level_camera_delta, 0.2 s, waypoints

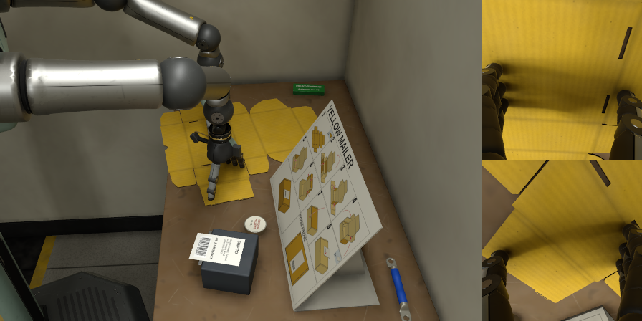R -67 924 984, 1 100 0, 43 0 90, 126, tips 0 -75 145, 23 76 146, 0 76 146, -23 75 146. L -102 925 1228, 0 100 0, -22 0 98, 126, tips 0 77 145, 23 -74 147, 0 -74 146, -23 -74 146. Base. Camera 942, -1 66 75, 100 2 0

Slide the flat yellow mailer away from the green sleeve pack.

R464508490501503501500t500501500i500499501m500498500r500498500 L471508492501504501492t500497500i500501500m500501500r500501500 B500500500
